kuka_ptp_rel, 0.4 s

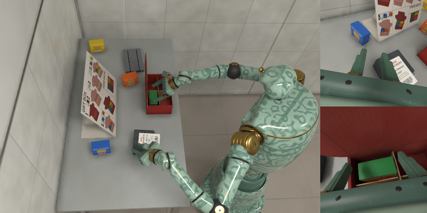R joints 81 -8 -75 54 -146 53 8, 653 175 970, 56 52 -64, 68 -73 0, 99. L joints -38 65 55 119 81 -53 -154, 462 529 1044, 85 2 -53, 2 -100 0, 31. Torso joints 308. Base. Camera 16 994 2352, 33 -46 -83, -76 -65 5

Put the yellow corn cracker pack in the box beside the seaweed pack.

R: PTP_REL {A1 4.74, A2 5.57, A3 -0.14, A4 12.59, A5 -2.31, A6 9.16, A7 5.57}
L: PTP_REL {A1 0.02, A2 0.05, A3 -0.08, A4 -0.13, A5 0.03, A6 0.09, A7 -0.09}
